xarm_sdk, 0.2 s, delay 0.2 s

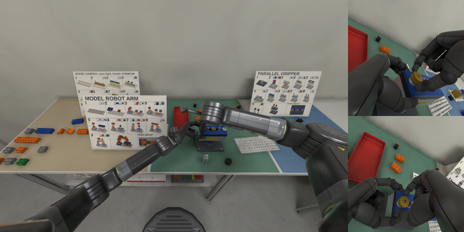R 476 -146 989, 0 0 -100, 95 -32 0, 20, tips 15 22 124, 15 70 125, 7 44 68, -10 41 60, -21 40 55. L 476 -147 953, 0 -98 -21, -100 0 0, 51, tips 15 -13 125, 24 -79 125, 6 -79 126, -10 -43 56, -22 -42 51. Base. Head 0 45. Camera 75 -2 1469, 70 0 -71, 0 -100 0
right.set_servo_cartesian([476.0, -146.0, 989.2, 179.9, -0.3, 71.6])
right.set_gripper_position(181)
right.move_thumb(14.8, 21.8, 124.0)
right.move_index(15.1, 70.2, 125.2)
right.move_middle(6.6, 44.2, 68.4)
right.move_ring(-9.9, 41.3, 60.5)
right.move_little(-21.4, 39.6, 54.8)
left.set_servo_cartesian([476.0, -147.0, 952.8, 179.8, -77.6, -90.0])
left.set_gripper_position(452)
left.move_thumb(15.4, -13.2, 124.7)
left.move_index(24.0, -79.3, 125.3)
left.move_middle(6.1, -79.1, 125.5)
left.move_ring(-9.8, -42.7, 55.6)
left.move_little(-22.2, -41.6, 50.6)
base.move(0.0, 0.0, 0.0)
head.move(0.1, 44.9)

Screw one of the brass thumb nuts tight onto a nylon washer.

right.set_servo_cartesian([475.4, -146.0, 988.5, 180.0, 0.1, 98.5])
right.set_gripper_position(173)
right.move_thumb(15.4, 22.2, 123.9)
right.move_index(15.1, 69.8, 125.2)
right.move_middle(6.7, 44.1, 73.7)
right.move_ring(-9.9, 40.4, 65.5)
right.move_little(-21.4, 38.6, 58.9)
left.set_servo_cartesian([475.4, -146.3, 953.5, 180.0, -77.7, -90.2])
left.set_gripper_position(324)
left.move_thumb(19.5, -55.2, 111.7)
left.move_index(21.8, -54.4, 119.3)
left.move_middle(5.7, -58.3, 119.6)
left.move_ring(-9.9, -42.9, 55.4)
left.move_little(-21.9, -41.7, 50.5)
head.move(0.0, 44.9)
